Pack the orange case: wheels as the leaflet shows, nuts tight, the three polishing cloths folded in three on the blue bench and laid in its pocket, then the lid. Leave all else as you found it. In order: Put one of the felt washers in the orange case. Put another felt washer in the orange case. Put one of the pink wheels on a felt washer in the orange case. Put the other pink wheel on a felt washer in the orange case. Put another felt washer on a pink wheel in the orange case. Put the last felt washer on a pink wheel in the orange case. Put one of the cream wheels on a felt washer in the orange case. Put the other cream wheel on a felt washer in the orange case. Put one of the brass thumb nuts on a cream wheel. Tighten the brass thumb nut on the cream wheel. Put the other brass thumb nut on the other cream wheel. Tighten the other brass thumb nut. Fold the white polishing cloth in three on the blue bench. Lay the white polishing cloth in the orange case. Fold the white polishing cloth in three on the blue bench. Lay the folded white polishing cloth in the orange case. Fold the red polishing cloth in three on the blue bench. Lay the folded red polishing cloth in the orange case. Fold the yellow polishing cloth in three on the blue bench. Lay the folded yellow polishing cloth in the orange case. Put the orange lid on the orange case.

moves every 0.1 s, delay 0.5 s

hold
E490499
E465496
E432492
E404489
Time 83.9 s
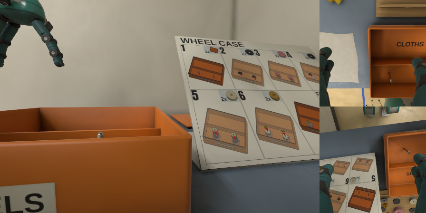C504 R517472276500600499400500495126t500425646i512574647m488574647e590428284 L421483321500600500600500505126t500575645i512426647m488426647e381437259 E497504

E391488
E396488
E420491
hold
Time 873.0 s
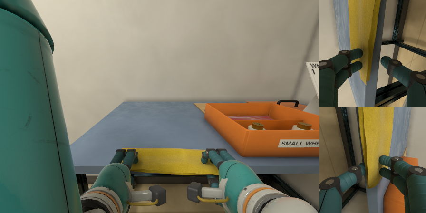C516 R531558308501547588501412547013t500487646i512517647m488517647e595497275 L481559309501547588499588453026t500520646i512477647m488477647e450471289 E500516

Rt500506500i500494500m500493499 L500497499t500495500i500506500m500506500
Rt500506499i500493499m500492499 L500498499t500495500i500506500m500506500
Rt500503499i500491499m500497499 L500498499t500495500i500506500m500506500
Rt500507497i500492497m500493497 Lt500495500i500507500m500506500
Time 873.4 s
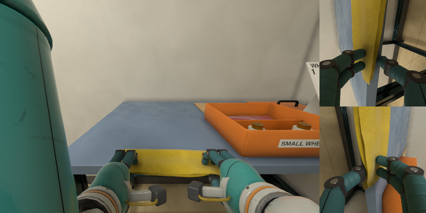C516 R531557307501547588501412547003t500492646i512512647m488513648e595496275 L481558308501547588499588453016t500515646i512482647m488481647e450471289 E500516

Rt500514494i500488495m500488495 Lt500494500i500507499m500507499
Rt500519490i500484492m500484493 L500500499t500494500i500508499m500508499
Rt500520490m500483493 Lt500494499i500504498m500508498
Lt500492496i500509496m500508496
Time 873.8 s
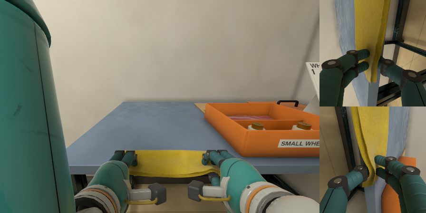C516 R531557307501547588501412547001t500493647i512510649m488511649e595496275 L481557308501547588499588453005t500509646i512488647m488487647e450470289 E500516

Lt500486493i500514494m500514494
Lt500482490i500518492m500517492
Lm500517493
hold
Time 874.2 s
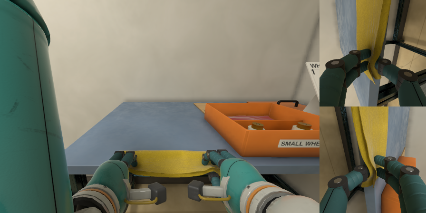C516 R531557307501546589501411546000t500493647i512509648m488511648e595496275 L481557308501547588499588453000t500507647i512490649m488489649e450469289 E500516

hold
R500500500499500500500e498496502 L500499500
R500497499 L501496500
R500494500498500499500 L501493500499499500500
R501490501497500499500i500484493 L500490501
R501486502496500500500 L500485503497500500500i500516493
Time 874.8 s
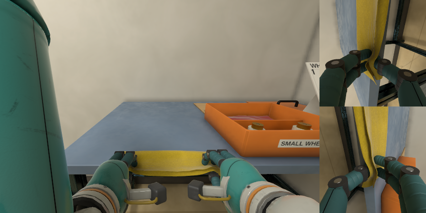C516 R531557307501546589501411546000t500494647i512509648m488511648e595496275 L481557308501547588499588453000t500506647i512490648m488490648e450469289 E500516

R500483504495500500500 L500483504494500500500
R500481507494500500500e505476502 L499481507493500501500
R500480508493500500500 L499480508493500501500
R500480509492500500500 L499480509493500500500
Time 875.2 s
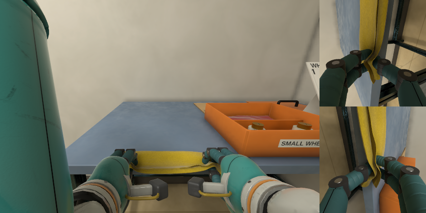C516 R531555307501548587500412548000t500495647i512509648m488510648e595494276 L481554307501548588500588452000t500505646i512492648m488492647e450468289 E500516

R500481509491500500500 L499480510492500500500
R500481509491500500500 L499480510491500500500
R500481509492500500500e505473498 L500481510492500500500
R500481509492500500500 L499481510492500500500
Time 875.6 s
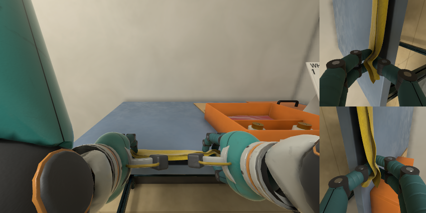C516 R531547309501555583501417555000t500495647i512509648m488510648e597486276 L481547309500555584499584445000t500505646i512492648m488492647e445457288 E500516

R500480510492500500500 L499480510492500500500
R501480510492500500500 L500480510492500500500
R501481509492500500500 L499481510492500501500
R500481510492500500500 L499481510492500501500e493478486
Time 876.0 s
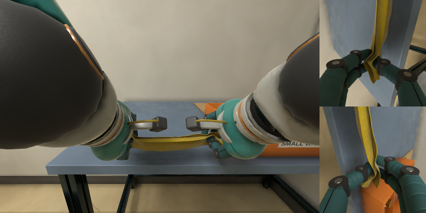C516 R531538313501567575501425567000t500495647i512509648m488509648e600472275 L481537314500566575499575434000t500505646i512492648m488492647e436441283 E500516

R500480511492500500500 L499481511492500500500e494479486
R501480512492500500500 L499480512492500500500
R500482512493500500500 L498482512492500500500
R500482511494500500500 L499482512493500500500
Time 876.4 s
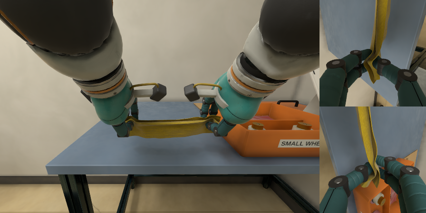C516 R531530317501574567501433574000t500495647i512509648m488509648e602465274 L481530317500573568499568427000t500505646i512492648m488492647e431433279 E500516

R500484510494500500500 L499484511494500501500
R501487509495500500500 L499488508495500501500
R501490507496500500500e497491500 L499490507497500500500
R500493505 L499492505498500500500
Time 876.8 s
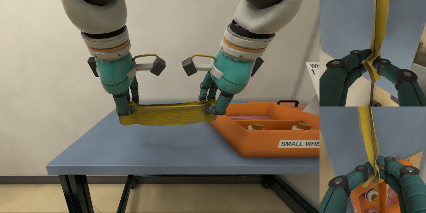C516 R531521322501582557501443582000t500495647i512509648m488509648e602457272 L482520323501582557499557418000t500505646i512492648m488492647e428423273 E500516

R500495503499500500500 L499494503498500500500
R500496502499500500500
R501499501
hold
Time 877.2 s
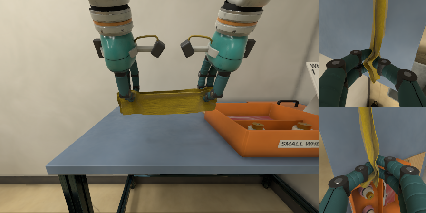C516 R531516326500586551501449586000t500495647i512509648m488509648e601454272 L482515326500586552499552414000t500505646i512492648m488492647e427421271 E500516

hold
hold
hold
hold
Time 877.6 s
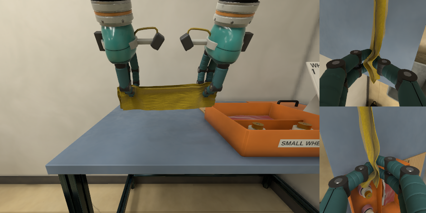C516 R531512328500587549500451587000t500495647i512509648m488509648e601450274 L482511327500587550500550413000t500505646i512492648m488492647e426419270 E500516

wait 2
B501498500
B503495500
L500500501 B505491500
B506488500
B508485500
B509481500
B511478499
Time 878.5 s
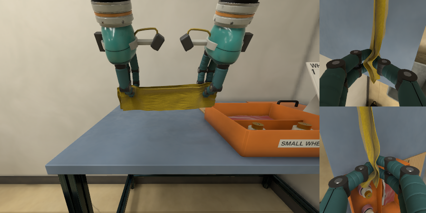C516 R531512328500587549500451587000t500495647i512509648m488509648e601450274 L482511327500587550500550413000t500505646i512492648m488492647e426419270 E500516

B513476499
B514474500
B515471500
B516469500
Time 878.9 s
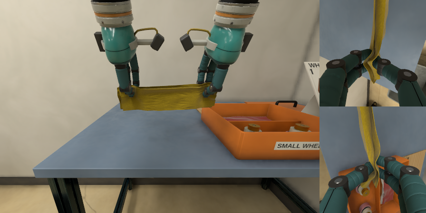C516 R532512328500587549500451587000t500495647i512509648m488509648e602450274 L483511327500587550500550413000t500505646i512492648m488492647e428419270 E500516

B517467499
B518465499
B518464500
B519463500
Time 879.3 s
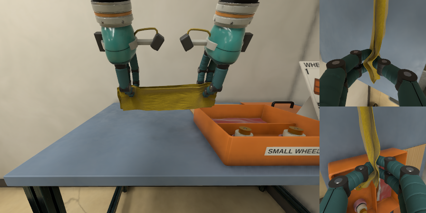C516 R530514330500587549500451587000t500495647i512509648m488509648e599452275 L481513329500587550500550413000t500505646i512492648m488492647e424421271 E500516

B519462499
B520462499
R501500500 B520462500
B520462500
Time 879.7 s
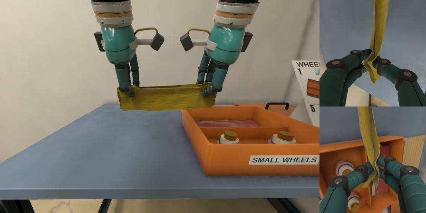C516 R533511328499587549499451587000t500495647i512509648m488509648e604449274 L484511328500587550501550413000t500505646i512492648m488492647e429419270 E500516

B519462499
B519462499
B519464500
B518466500
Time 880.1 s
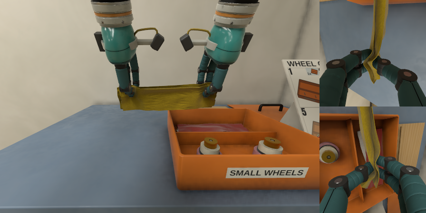C516 R536513330499587549499451587000t500495647i512509648m488509648e606451277 L487512330500587550501550413000t500505646i512492648m488492647e431421272 E500516

B517467499
B516469499
B515471500
B513473500
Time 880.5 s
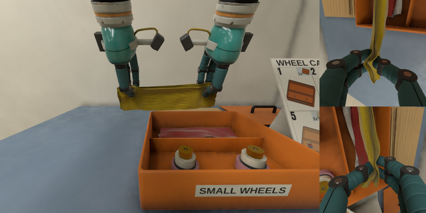C516 R534513326499587549500451587000t500495647i512509648m488509648e602451271 L485512326500587550500550413000t500505646i512492648m488492647e427420267 E500516

B512476500
B511479500
B510482500
B508485499
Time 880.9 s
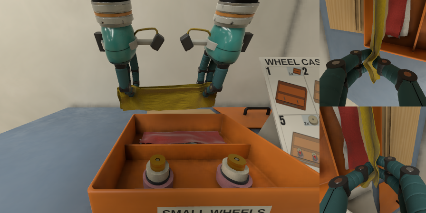C516 R532513328499587549500451587000t500495647i512509648m488509648e601451273 L483512328500587550500550413000t500505646i512492648m488492647e426420269 E500516

B506488499
B504492500
B502495500
hold
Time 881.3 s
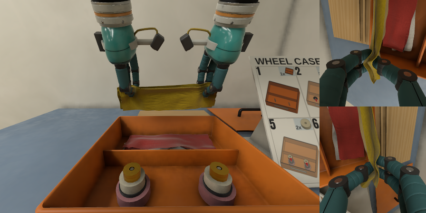C516 R531512325499587549499451587000t500495647i512509648m488509648e601450271 L482511325500587550501550413000t500505646i512492648m488492647e426419266 E500516

hold
L500500500
R500500500 L500500500
R500501501 L499501500
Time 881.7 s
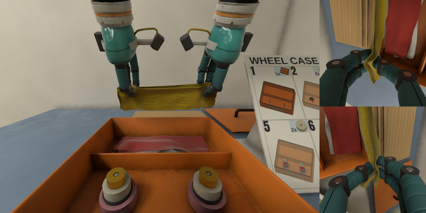C516 R534510327499587549499451587000t500495647i512509648m488509648e604448274 L484509327499587550501550413000t500505646i512492648m488492647e429417268 E500516

R499502501 L498502501
R498504502 L497504502
R497506503501500500500 L496506503501500500500
R496509504 L495509504
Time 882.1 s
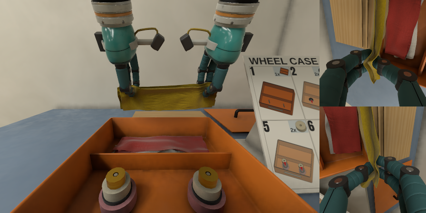C516 R533510327499587549499451587000t500495647i512509648m488509648e604448274 L484509326499587550501550413000t500505646i512492648m488492647e429417268 E500516

R495511505502499500500 L494511504501500500500
R494512505 L493512505502499500500
R493513506502500500500 L493513506
R494514506502500500500 L493515505501500500500
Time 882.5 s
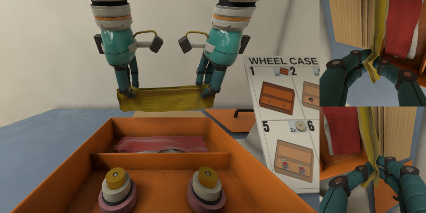C516 R533511328499587549499451587000t500495647i512509648m488509648e603448275 L483510327499587550501550413000t500505646i512492648m488492647e429418268 E500516

R495516505 L494516504501500500500
R497517503 L497517503
R499517501 L499517502
R501518501501500500500 L500517501
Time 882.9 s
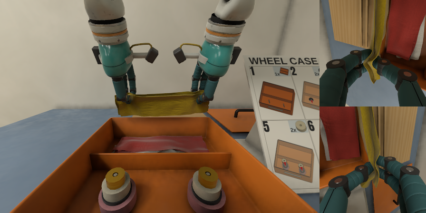C516 R526519329499585552499448585000t500495647i512509648m488509648e596454275 L476518328499585552501552415000t500505646i512492648m488492647e424423270 E500516

R501518500 L500517500e505509506
R500517498 L500517498e505508506
R500516497498500500500e498505502 L500517496499500500500e504508505
R501517494497500500500 L499517493497500500500
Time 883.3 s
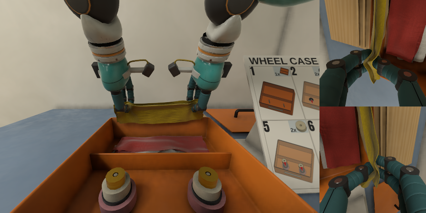C516 R528523332499585552498447585000t500495647i512509648m488509648e599456279 L479523331499585553502553415000t500505646i512492648m488492647e428425274 E500516

R501512493497500500500 L500512493497500500500
R501514490496500499500 L500514490497500500500
R501511490497500500500 L500512490497500500500
R500509491497500500500 L500508491497500500500
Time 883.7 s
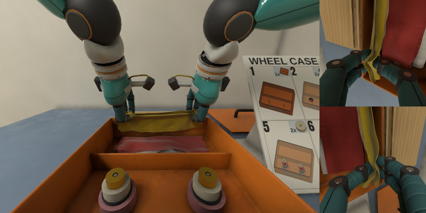C516 R524534329499586552499448586000t500495647i512509648m488509648e594463278 L475534328499586552501552414000t500505646i512492648m488492647e426432276 E500516

R500506492497500500500 L500506492497500500500
R500505493497500500500 L500505493497500500500
R501503495498500500500 L500503495497500500500
R500502497 L500502497
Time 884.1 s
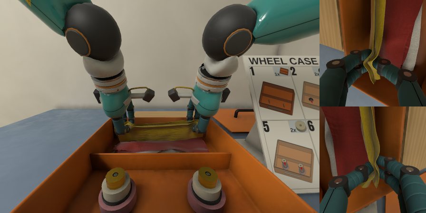C516 R524539326499588548499452588000t500495647i512509648m488509648e593465278 L475538325500587549501549413000t500505646i512492648m488492647e426434277 E500516

R500500499499500500500
hold
hold
hold
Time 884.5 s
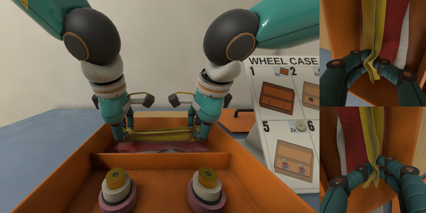C516 R528539324499589545498455589000t500495647i512509648m488509648e598464280 L479538323499589545502545411000t500505646i512492648m488492647e430433278 E500516

Rt500517491 Lm500514494
Rt500510494i500490495m500491495 Lt500491494i500509495m500508495
Rt500496498i500501498m500502498 Lt500504498i500498498m500497498
Rt500486499i500509499m500509499 Lt500514499i500490499m500490499
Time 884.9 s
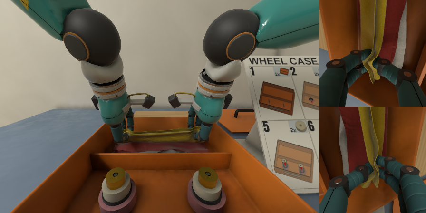C516 R528539324499590544498456590000t500495647i512509648m488509648e598464280 L479539322499590544502544410000t500505646i512492648m488492647e430433278 E500516

Rt500485500i500511499m500511500 Lt500516500i500488500m500488500
Rt500487501 Lt500513501
Rt500495500i500505500 Lt500505500i500495500
Ri500501500m500501500 Lt500501500i500499500m500499500
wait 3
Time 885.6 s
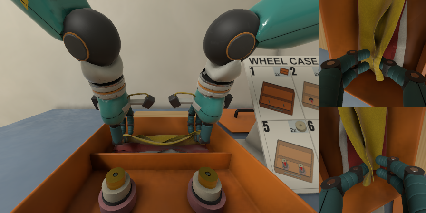C516 R528539324499590544498456590013t500485645i512515647m488515646e598464280 L479539322499590544502544410013t500515645i512485646m488485646e430433278 E500516

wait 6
R500499499 L500498499
R501496497501500500500 L500496497
R501493496 L500493496501500500500
R501491495 L500490495
R501489493 L500488494
R500487493498500500500 L500486493498500500500
R500485494497500500500 L500485494496500500500
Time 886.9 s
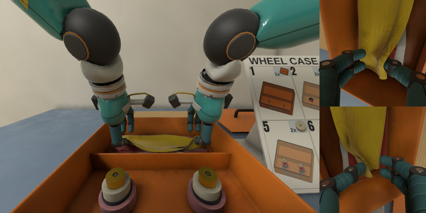C516 R528539323499590544498456590022t500480645i512519647m488519647e598464280 L479539322499590544502544410022t500521645i512481647m488481646e430433278 E500516

R500484496496500500500 L500485496496500500500
R500485497e499487498 L500486497497500500500
R500485499498500500500 L500485499498500500500
R500485499498500500500 L500484499
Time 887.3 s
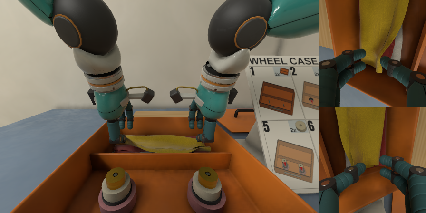C516 R529535321499589545498455589022t500480645i512519647m488519647e600461279 L479534320499589545502545411022t500521645i512481647m488481646e429430276 E500516

R500485500 L500485500498500500500e499490493
R500485500499500500500 L499486500e498492494
R500488500 L499488500e498494495
R500492500499500500500 L500491500499500501500
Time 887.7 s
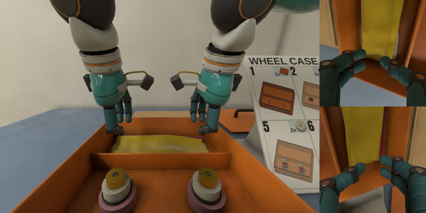C516 R525531318499591541499459591022t500480645i512519647m488519647e596459276 L475531317500592540501540408022t500521645i512481647m488481646e423428273 E500516

R500493501499500500500 L500493501
R500498500 L500498500
hold
hold
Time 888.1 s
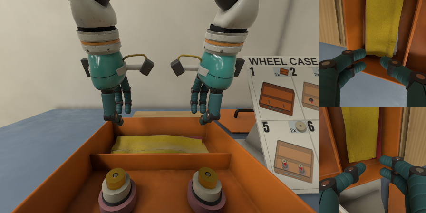C516 R527525316500592538500462592022t500480645i512519647m488519647e597456273 L477525316500592538501538408022t500521645i512481647m488481646e423425269 E500516

E495508
E481531
E461564
E442596
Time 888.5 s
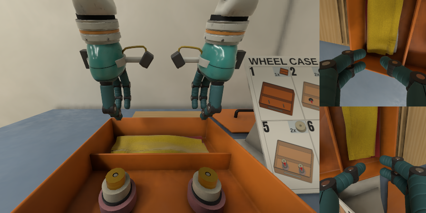C516 R527521321500593537499463593022t500480645i512519647m488519647e598454278 L477521320499593538500538407022t500521645i512481647m488481646e423422272 E500516

E430615
E429616
E440599
E460567
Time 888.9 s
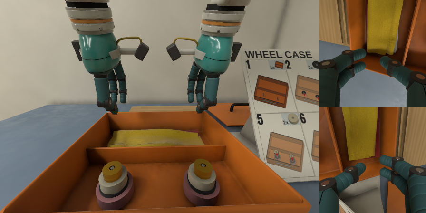C518 R522521318498593537496463593022t500480645i512519647m488519647e595453277 L473520316498593538503538407022t500521645i512481647m488481646e420422267 E496523

hold
hold
hold
hold
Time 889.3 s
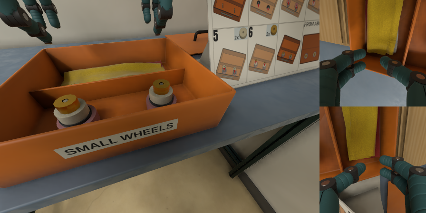C544 R499512324488593536471463588022t500480645i512519647m488519647e579444305 L451511309488593536528538412022t500521645i512481647m488481646e414413247 E479550

hold
hold
hold
E498488
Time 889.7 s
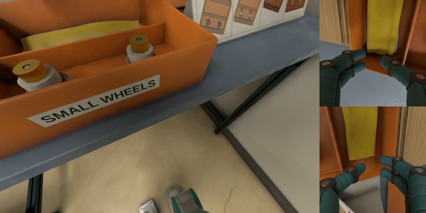C557 R484508326484593534459463583022t500480645i512519647m488519647e567440317 L439507304483593534540538416022t500521645i512481647m488481646e411408238 E475557

E494461
E490428
E486402
E485392
E486402
E490430
hold
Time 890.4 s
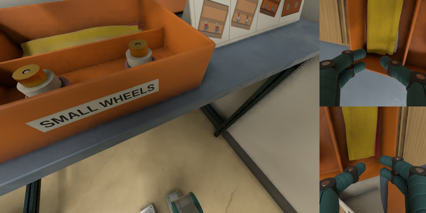C556 R484508325484593534459463583022t500480645i512519647m488519647e566440317 L439507304483593534540538417022t500521645i512481647m488481646e411409237 E474552

hold
hold
hold
hold
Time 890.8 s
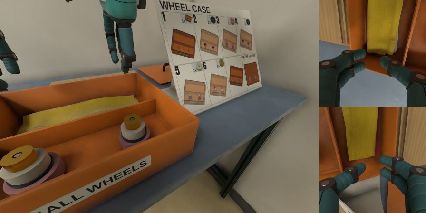C533 R477519318482593533455463581022t500480645i512519647m488519647e560451315 L434518294481593533545538419022t500521645i512481647m488481646e410419226 E471527

hold
hold
B500498503
B500495512
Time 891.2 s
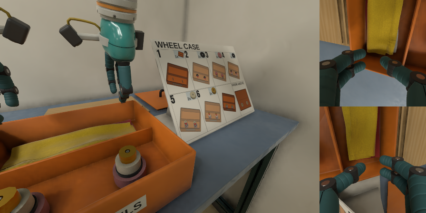C521 R476520317481593532452463579022t500480645i512519647m488519647e558452317 L433519292480593532548538421022t500521645i512481647m488481646e411421223 E470522

B499491524
B498486536
B498481547
R501499500 B498478556
B498475563
B499473569
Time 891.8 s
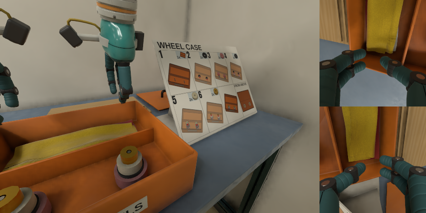C521 R475520317480593532451463579022t500480645i512519647m488519647e559453317 L432520291480593532548538421022t500521645i512481647m488481646e411421223 E470522

B499471573
B498470576
B498471576
B498471574
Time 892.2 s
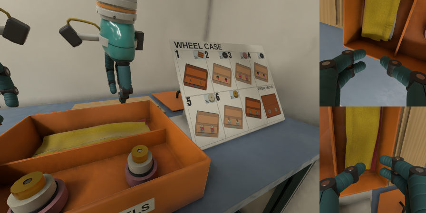C522 R474522319480593531450463578022t500480645i512519647m488519647e558454318 L432521292479593532550538422022t500521645i512481647m488481646e411423225 E470522

B498472570
B499475564
B499478557
B499481549
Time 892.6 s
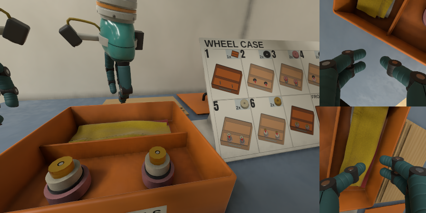C522 R472519318479593531447463576022t500480645i512519647m488519647e555452323 L431519290478593531552538424022t500521645i512481647m488481646e413420220 E470522

B498485539
B499489527
B499494515
hold
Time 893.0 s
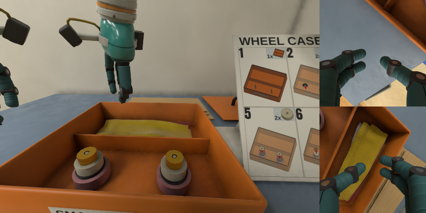C522 R476520316480593532450463578022t500480645i512519647m488519647e560453316 L434520290480593532549538421022t500521645i512481647m488481646e412421222 E470522

hold
hold
hold
hold
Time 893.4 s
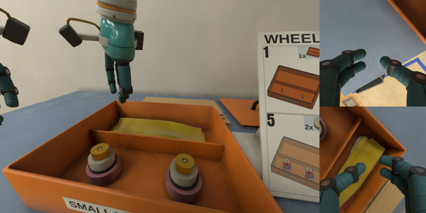C522 R477520316480593532452463579022t500480645i512519647m488519647e560453316 L434520291480593532548538421022t500521645i512481647m488481646e412421222 E470522

R503500503t500493500i500507500m500507500
R506500505499501500500t500486500i500514500m500514500
R509499507499502500500
R511499510499503499500
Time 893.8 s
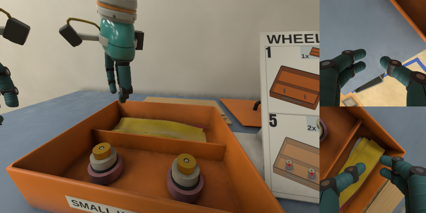C522 R477520317481593532452463579022t500480645i512519647m488519647e560453316 L434520291480593532547538420022t500521645i512481647m488481646e412421222 E470522

R514499512498504499500
R516499514497504499500
R519499517497504499500
R522499519497505499500
